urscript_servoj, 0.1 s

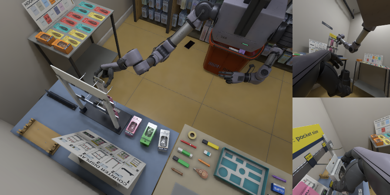R joints 33 28 91 -14 -73 107, 647 -554 291, 85 -4 -52, -5 -100 0, 50, tips 15 14 124, 23 79 125, 5 79 126, -12 43 56, -28 40 51. L joints -60 14 138 100 -60 -56, 80 38 53, -16 -87 -47, -76 41 -50, 63, tips 15 -8 124, 24 -86 126, 5 -86 125, -11 -40 66, -27 -38 59. Torso joints 428. Base. Camera 996 -101 1072, -43 -22 -88, -45 89 -1
servoj([0.5800, 0.4870, 1.5966, -0.2422, -1.2756, 1.8748]) # right
rq_move(121) # right
set_thumb([0.015, 0.014, 0.124]) # right
set_index([0.023, 0.079, 0.125]) # right
set_middle([0.005, 0.079, 0.126]) # right
set_ring([-0.012, 0.043, 0.056]) # right
set_little([-0.028, 0.040, 0.051]) # right
servoj([-1.0505, 0.2379, 2.4108, 1.7390, -1.0529, -0.9700]) # left
rq_move(87) # left
set_thumb([0.015, -0.008, 0.124]) # left
set_index([0.024, -0.086, 0.126]) # left
set_middle([0.005, -0.086, 0.125]) # left
set_ring([-0.011, -0.040, 0.066]) # left
set_little([-0.027, -0.038, 0.059]) # left
set_torso([0.428])
set_base([0.000, 0.000, 0.0000])

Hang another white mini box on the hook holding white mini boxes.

servoj([0.6063, 0.4680, 1.5482, -0.2608, -1.2486, 1.8704]) # right
rq_move(160) # right
set_thumb([0.016, 0.029, 0.122]) # right
set_index([0.022, 0.072, 0.124]) # right
set_middle([0.005, 0.071, 0.123]) # right
rq_move(88) # left
set_index([0.024, -0.085, 0.126]) # left
set_ring([-0.012, -0.040, 0.066]) # left
